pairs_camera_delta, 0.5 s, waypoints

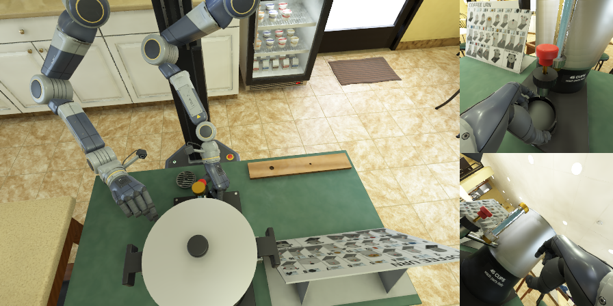R -209 173 647, 48 87 11, 52 -18 -84, 27, tips 15 18 124, 15 76 125, 6 43 74, -10 40 66, -22 39 60. L -77 165 817, -38 84 38, -76 -52 39, 53, tips 15 -2 124, 15 -95 126, 6 -45 63, -10 -43 56, -22 -42 51. Base. Camera 807, -2 -59 -81

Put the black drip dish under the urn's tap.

R: position x=+0 y=+0 z=+0 rotation rx=+0.2 ry=-0.2 rz=+0.1 grip=+1 thumb thumb_x=+0 thumb_y=+0 thumb_z=+0 index index_x=+0 index_y=+0 index_z=+0 middle middle_x=+0 middle_y=+0 middle_z=-1 ring ring_x=+0 ring_y=+0 ring_z=+0 little little_x=+0 little_y=+1 little_z=-1 | L: position x=-1 y=+8 z=+5 rotation rx=+0.0 ry=-1.0 rz=-1.5 grip=-16 thumb thumb_x=+0 thumb_y=-10 thumb_z=+0 index index_x=+0 index_y=+8 index_z=+1 middle middle_x=+0 middle_y=+0 middle_z=+0 ring ring_x=+0 ring_y=+1 ring_z=+0 little little_x=+1 little_y=+1 little_z=+0 | base forward=+0 left=+0 turn_left=+0.0
